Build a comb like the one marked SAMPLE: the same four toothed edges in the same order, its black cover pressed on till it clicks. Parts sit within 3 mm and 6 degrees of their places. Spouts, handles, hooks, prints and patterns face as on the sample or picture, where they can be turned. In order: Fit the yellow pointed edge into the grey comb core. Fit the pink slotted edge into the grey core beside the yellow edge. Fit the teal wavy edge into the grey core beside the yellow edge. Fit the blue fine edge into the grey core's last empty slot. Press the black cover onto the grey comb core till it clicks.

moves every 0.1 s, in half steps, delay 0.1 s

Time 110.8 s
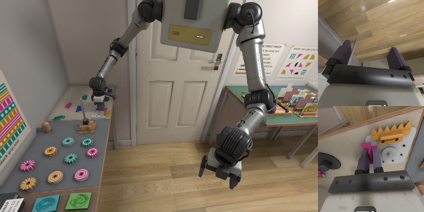C533 R416656467500600500509500400013e436573537 L561624331500600500593500464094e614580392

R489466495500498500500
R473464489500494502500
R441474470499484506500
R409488456499474508500
R384494441499468510500
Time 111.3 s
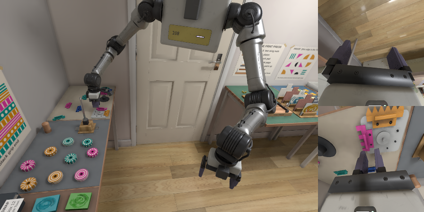C533 R404649462496600500520500402020e429569533 L561624331500600500593500464094e614580392

R371498437497466510500
R367498435497464512500
R369498435495464511500
R382500441495466509500
R400502449495470509500
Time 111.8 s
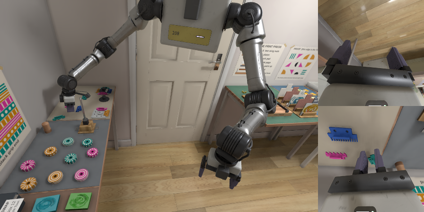C533 R373648446489599494547500412020e420569514 L560624331500600500593500464094e614580392

R428506463497478508500
R457510476498488504500
R481512490500494502500
R494510497500498502500
hold
